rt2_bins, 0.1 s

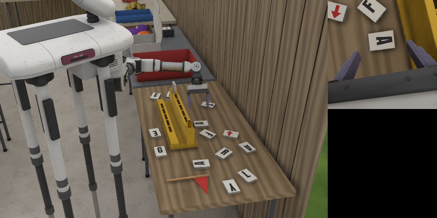R 735 -86 107, -30 -47 -83, -86 52 2, 94. Base. Camera -525 -1329 1120, 54 67 -51, 77 -63 -2

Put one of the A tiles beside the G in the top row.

0 128 125 122 126 128 124 38 128 128 128
